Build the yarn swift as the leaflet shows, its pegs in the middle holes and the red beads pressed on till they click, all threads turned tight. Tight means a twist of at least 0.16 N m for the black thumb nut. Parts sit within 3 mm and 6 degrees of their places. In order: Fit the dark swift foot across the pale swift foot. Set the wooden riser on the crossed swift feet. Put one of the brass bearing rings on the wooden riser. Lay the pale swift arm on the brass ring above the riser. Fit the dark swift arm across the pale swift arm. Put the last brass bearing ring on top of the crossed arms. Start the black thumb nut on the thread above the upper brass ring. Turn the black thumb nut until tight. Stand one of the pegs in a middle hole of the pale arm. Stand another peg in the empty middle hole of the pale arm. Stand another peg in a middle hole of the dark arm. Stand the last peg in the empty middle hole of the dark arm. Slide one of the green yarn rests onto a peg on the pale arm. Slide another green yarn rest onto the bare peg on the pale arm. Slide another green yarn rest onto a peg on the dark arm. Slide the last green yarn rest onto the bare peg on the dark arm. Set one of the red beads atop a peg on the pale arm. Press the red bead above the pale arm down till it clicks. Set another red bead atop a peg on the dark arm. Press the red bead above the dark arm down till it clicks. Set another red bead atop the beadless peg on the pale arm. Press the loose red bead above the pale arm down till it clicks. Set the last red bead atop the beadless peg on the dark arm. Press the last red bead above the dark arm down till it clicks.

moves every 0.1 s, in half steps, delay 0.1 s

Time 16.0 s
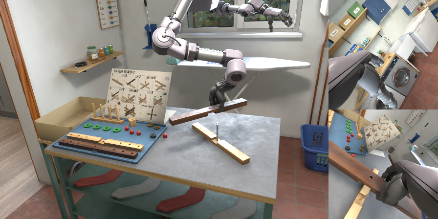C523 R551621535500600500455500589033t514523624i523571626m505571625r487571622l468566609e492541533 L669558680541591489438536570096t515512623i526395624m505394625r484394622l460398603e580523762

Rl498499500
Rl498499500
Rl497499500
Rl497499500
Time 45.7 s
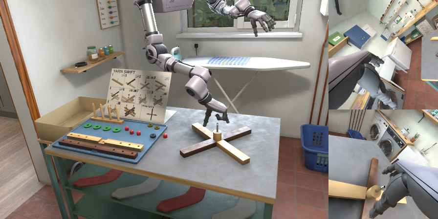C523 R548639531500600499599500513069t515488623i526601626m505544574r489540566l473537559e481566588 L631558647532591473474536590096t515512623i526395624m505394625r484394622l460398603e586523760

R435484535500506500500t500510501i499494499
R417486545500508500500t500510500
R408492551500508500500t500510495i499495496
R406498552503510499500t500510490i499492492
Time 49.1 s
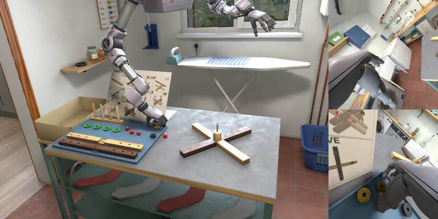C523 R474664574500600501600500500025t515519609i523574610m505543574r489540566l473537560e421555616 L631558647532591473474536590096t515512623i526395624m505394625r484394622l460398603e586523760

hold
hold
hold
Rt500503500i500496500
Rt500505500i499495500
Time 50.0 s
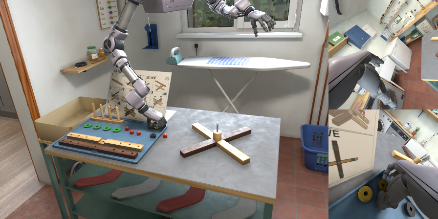C523 R474666573500600501600500500016t515524609i523567610m505543574r489540566l473537560e422556615 L631558647532591473474536590096t515512623i526395624m505394625r484394622l460398603e586523760

Rt500499499i500499499
Rt500501499i500498499m500500499l500500499
Rt501504498i500496497m500500497r500500497l500500497
Ri500496498
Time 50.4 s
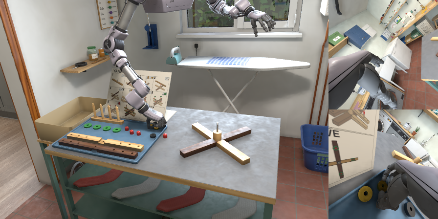C523 R474666573500600501600500500015t515524608i522564609m505544574r489540566l473537559e422556615 L631558647532591473474536590096t515512623i526395624m505394625r484394622l460398603e586523760

R500488500t501505499i500495499m500500497r500500497l500500497
R500466500t500504499m500500497r500500497
R508448494i499494498m500500497l500500498
R529438483500498500500t501505499m500500497r500500497l500500498
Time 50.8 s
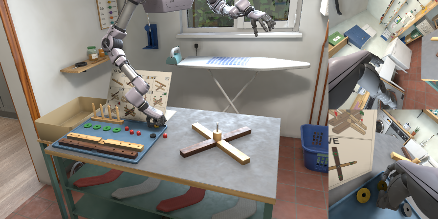C523 R474661573500600501600500500013t515526608i522564610m505544569r489540561l473537555e420554616 L631558647532591473474536590096t515512623i526395624m505394625r484394622l460398603e586523760

R555438468500496500500
R574442456500496500500m500500497r500501497l500501498
R585448451500496500500
R588448448500496500500t501505498m500500497r500501498l500501498
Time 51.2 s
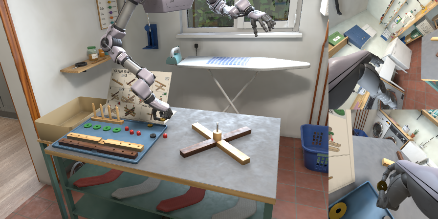C523 R486649567500600501600500502013t515525609i522563610m505544566r488541558l473538553e419554615 L631558647532591473474536590096t515512623i526395624m505394625r484394622l460398603e586523760

R588448448500496500500
R585450449500496500500
R590450448500496500500m500501499r500501499l500501499
R590448448500496500500
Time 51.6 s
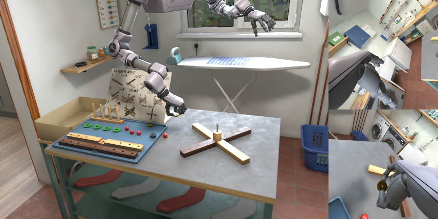C523 R504638556499600501600501505013t515526609i522563610m505544564r488542557l473539551e429560609 L631558647532591473474536590096t515512623i526395624m505394625r484394622l460398603e586523760

R587456450500496500500
R590468447501494498500
R595480444
R598490443500496500500
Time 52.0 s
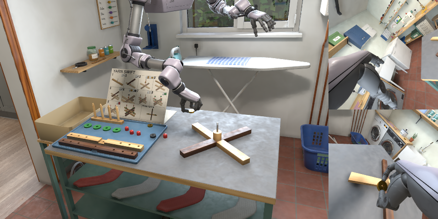C523 R523630545500600501600500509013t515526609i522563610m505545563r488543556l472539551e446566602 L631558647532591473474536590096t515512623i526395624m505394625r484394622l460398603e586523760

R597500445500496500500
R592510447500494500500
R580516451
R564518463498498499500
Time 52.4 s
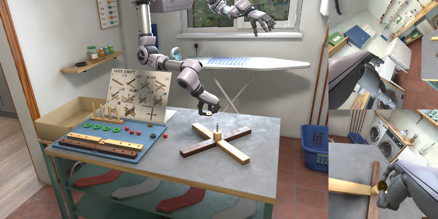C523 R542631534500600502599500512013t515526609i522563610m505545563r488543556l472539551e469567592 L631558647532591473474536590096t515512623i526395624m505394625r484394622l460398603e586523760

R535514478
R515508493
hold
hold
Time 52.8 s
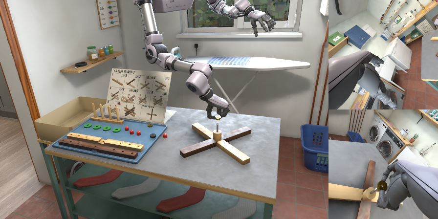C523 R549633529500600501599500513013t515526609i522563610m505545563r488543556l472539551e481565586 L631558647532591473474536590096t515512623i526395624m505394625r484394622l460398603e586523760

hold
R500500500500498500500
hold
hold
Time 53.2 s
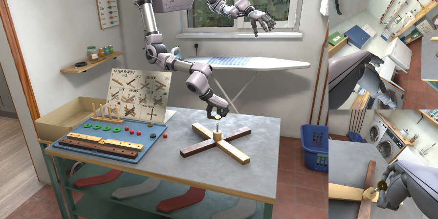C523 R549634530500600501599500513013t515526609i522563610m505545563r488543556l472539551e481565587 L631558647532591473474536590096t515512623i526395624m505394625r484394622l460398603e586523760

R498510499499500504500
R498522499497500508500
R502524501
R502518501
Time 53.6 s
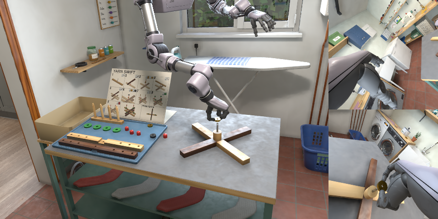C523 R549636530497600500599503514013t515526609i522563610m505545563r488543556l472539551e482565586 L631558647532591473474536590096t515512623i526395624m505394625r484394622l460398603e586523760

R500516500
R500516500
hold
hold
